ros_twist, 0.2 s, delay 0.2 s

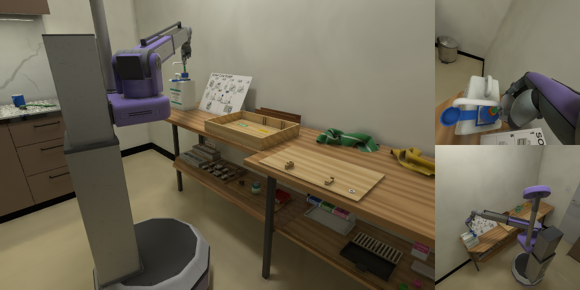R 533 714 1130, -4 -2 -100, 33 94 -3, 16, tips 16 30 121, 22 64 123, 4 60 121, -8 29 64, -17 31 57. Base. Camera -176 -1100 1254, 44 82 -37, 88 -48 -2

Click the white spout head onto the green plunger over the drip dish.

twist: {linear: {x: -0.001, y: -0.001, z: -0.028}, angular: {x: 0.00, y: 0.00, z: 0.00}}
gripper: {position: 0.000}
thumb: {thumb_x: 0.010, thumb_y: 0.041, thumb_z: -0.046}
index: {index_x: -0.007, index_y: -0.025, index_z: -0.020}
middle: {middle_x: -0.002, middle_y: -0.025, middle_z: -0.020}
ring: {ring_x: 0.000, ring_y: 0.000, ring_z: 0.000}
little: {little_x: 0.000, little_y: 0.000, little_z: 0.000}
cmd_vel: {linear: {x: 0.000, y: 0.000}, angular: {z: 0.00}}
